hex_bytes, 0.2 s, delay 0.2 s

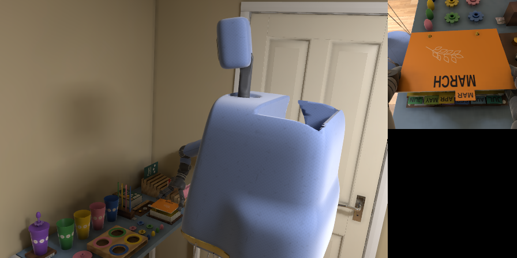R -92 978 1846, -32 71 -62, -83 11 54, 144, tips 0 -80 178, 15 81 176, -15 93 176. Base. Camera 1034, 2 26 97, 100 -6 0

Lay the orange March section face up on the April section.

7F580180D7F67A380126E800800800800800800800800800800800800
